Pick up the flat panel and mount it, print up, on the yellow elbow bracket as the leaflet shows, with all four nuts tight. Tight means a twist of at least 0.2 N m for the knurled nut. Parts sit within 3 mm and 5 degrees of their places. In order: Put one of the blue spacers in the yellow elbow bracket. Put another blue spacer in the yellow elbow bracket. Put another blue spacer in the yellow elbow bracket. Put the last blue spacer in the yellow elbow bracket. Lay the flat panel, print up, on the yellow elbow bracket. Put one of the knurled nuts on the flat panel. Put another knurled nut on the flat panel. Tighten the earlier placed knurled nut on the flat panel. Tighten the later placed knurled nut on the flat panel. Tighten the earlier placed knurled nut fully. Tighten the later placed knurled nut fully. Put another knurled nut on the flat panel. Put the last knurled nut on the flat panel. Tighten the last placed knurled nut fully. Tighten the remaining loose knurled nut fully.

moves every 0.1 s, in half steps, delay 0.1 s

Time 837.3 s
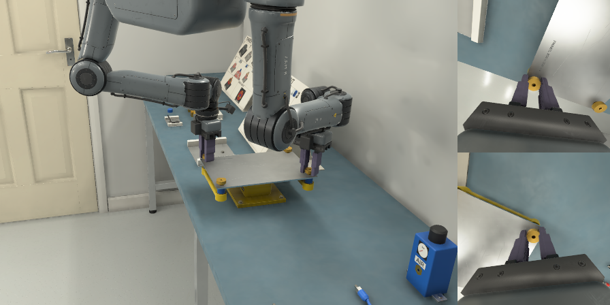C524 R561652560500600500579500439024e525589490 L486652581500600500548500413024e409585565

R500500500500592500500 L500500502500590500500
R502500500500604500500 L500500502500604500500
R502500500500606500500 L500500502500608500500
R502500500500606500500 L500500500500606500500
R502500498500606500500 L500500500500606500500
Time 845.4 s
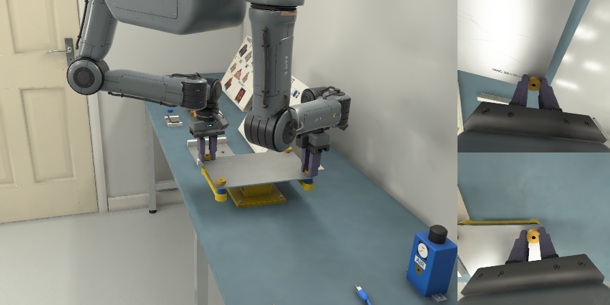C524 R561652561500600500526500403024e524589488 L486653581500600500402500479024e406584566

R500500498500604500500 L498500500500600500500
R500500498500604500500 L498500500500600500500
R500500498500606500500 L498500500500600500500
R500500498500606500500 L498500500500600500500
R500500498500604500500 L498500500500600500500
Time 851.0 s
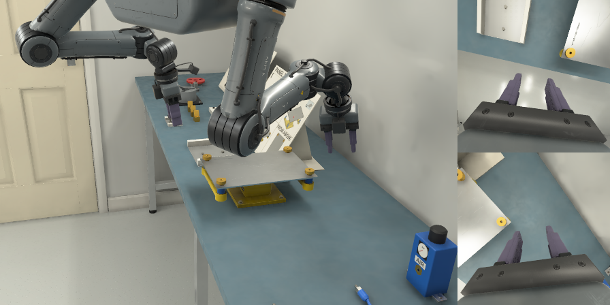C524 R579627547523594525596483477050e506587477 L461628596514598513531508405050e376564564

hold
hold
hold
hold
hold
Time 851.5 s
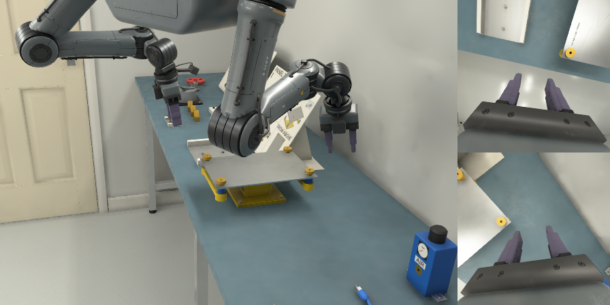C524 R579627546523594525596483477050e506587477 L461628596514598513531508405050e376564564

hold
hold
hold
hold
hold
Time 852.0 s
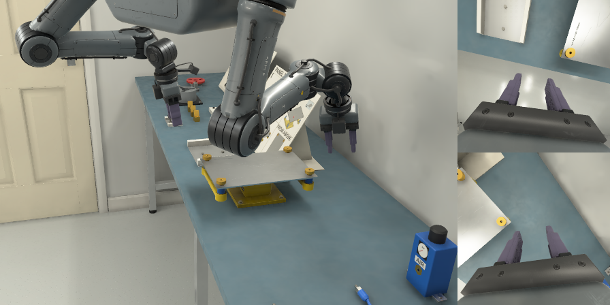C524 R579627546523594525596483477050e506587477 L461628596514598513531508405050e376564564

done
